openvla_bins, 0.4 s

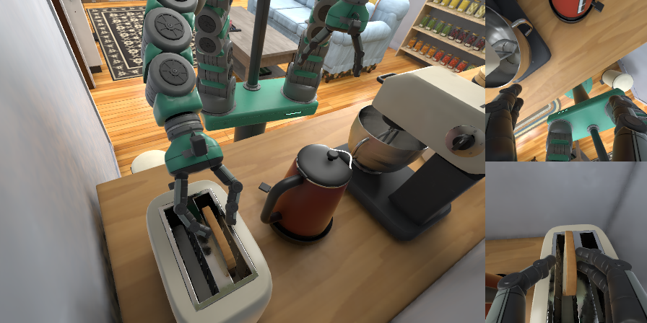R -42 98 392, 33 94 -5, -88 29 -38, 28, tips 0 -23 145, 12 22 146, -12 22 147. L 231 -257 642, -10 66 74, -98 -17 3, 126, tips 0 75 145, 12 -74 147, -12 -74 147. Camera 582, 10 -66 -74

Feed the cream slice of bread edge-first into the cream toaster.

126 121 126 128 128 128 82 128 122 128 128 134 128 128 135 128 128 128 128 128 128 128 255 128 128 128 128 128 128 128 128 128
